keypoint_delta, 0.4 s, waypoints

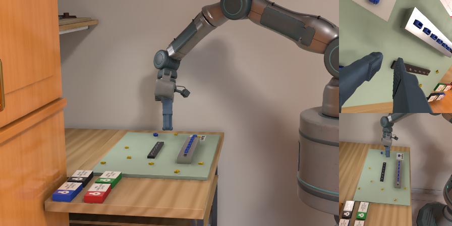R -12 466 1977, 0 90 -44, 1 -44 -90, 26. Base. Camera 536, 0 21 98, 100 1 0

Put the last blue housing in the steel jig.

R467522554494509563512533557 B500500500
